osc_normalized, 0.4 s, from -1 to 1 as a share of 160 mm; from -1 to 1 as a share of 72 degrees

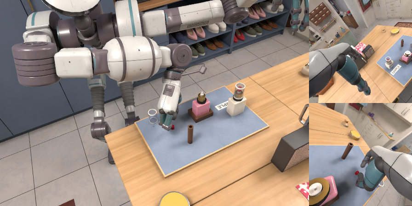R 566 291 922, 4 -4 -100, 85 -52 6, 11, tips 24 36 133, 26 80 135, 8 54 93. L 456 700 1233, 0 0 -100, -100 0 0, 119, tips 21 14 152, 30 -130 154, 6 -130 154. Camera 1145 214 1606, -71 3 -70, 13 99 -8

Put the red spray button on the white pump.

[0.004, 0.000, -0.050, -0.003, -0.002, -0.030, 0.81, 0.000, 0.000, 0.000, 0.000, 0.000, 0.000, 0.000, 0.000, 0.000, 0.000, 0.000, 0.000, 0.000, 0.000, 0.000, -1.00, 0.000, 0.000, 0.000, 0.000, 0.000, 0.000, 0.000, 0.000, 0.000]
